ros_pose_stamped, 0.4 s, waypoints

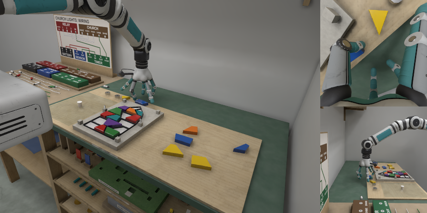R 756 178 33, 0 -1 -100, 99 -11 0, 75, tips 0 -46 147, 112 -36 130, 27 36 147, -27 37 147, -111 -36 131. Base. Camera 20 -423 438, 75 49 -44, 57 -82 5
pose: {position: {x: 0.7564, y: 0.1776, z: 0.0328}, orientation: {x: 0.746, y: 0.666, z: -0.002, w: 0.003}}
gripper: {position: 0.0746}
thumb: {thumb_x: 0.0000, thumb_y: -0.0455, thumb_z: 0.1470}
index: {index_x: 0.1118, index_y: -0.0365, index_z: 0.1302}
middle: {middle_x: 0.0267, middle_y: 0.0365, middle_z: 0.1469}
ring: {ring_x: -0.0265, ring_y: 0.0366, ring_z: 0.1466}
little: {little_x: -0.1106, little_y: -0.0358, little_z: 0.1313}
base: {forward: 0.0000, left: 0.0000, turn_left: 0.000}

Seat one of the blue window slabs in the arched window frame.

pose: {position: {x: 0.7567, y: 0.1774, z: 0.0776}, orientation: {x: 0.746, y: 0.666, z: -0.001, w: 0.002}}
gripper: {position: 0.0744}
index: {index_x: 0.1136, index_y: -0.0371, index_z: 0.1283}
middle: {middle_x: 0.0266, middle_y: 0.0365, middle_z: 0.1471}
ring: {ring_x: -0.0269, ring_y: 0.0367, ring_z: 0.1468}
little: {little_x: -0.1137, little_y: -0.0367, little_z: 0.1281}
